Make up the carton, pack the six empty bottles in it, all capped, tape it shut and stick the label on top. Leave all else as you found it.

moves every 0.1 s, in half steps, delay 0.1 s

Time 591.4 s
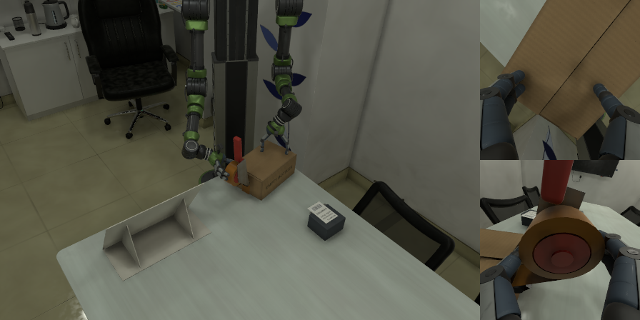C539 R501803604573515433438474426098t500443645i512559647m488559647e452750705 L550811658500596474401504513106t500562645i512439646m488438646e561752757

R505494506 Lt500500501m500508502
R505476506
R503454506500498500500 Lm500508502
R505432508498498500500
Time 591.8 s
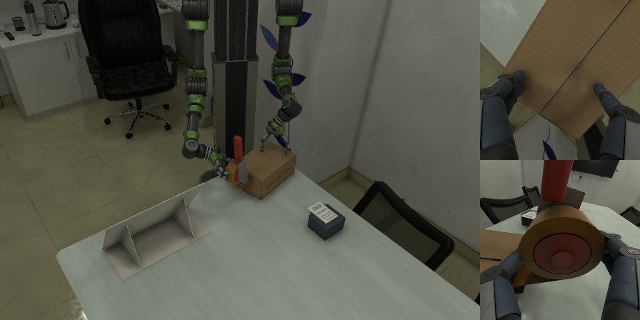C539 R501799604573515433438473426098t500444645i512559647m488560647e452750706 L550811658500597474401503513106t500562646i512439646m488438646e561752757

R505426512496498502500 Lm500509502
R509432513492500505500
R509446515492500505500
R512460517492500505500
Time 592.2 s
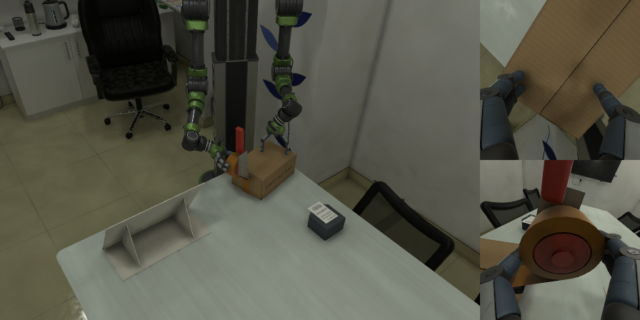C539 R502790605573515433439468427098t500444645i512559647m488560647e453752713 L550811658500596474401503513106t500562646i512439646m488438646e561752757

R512472517 Lm500510502
R514480517494500505500
R514486519492500505500
R516488523492500505500 Lt500499499
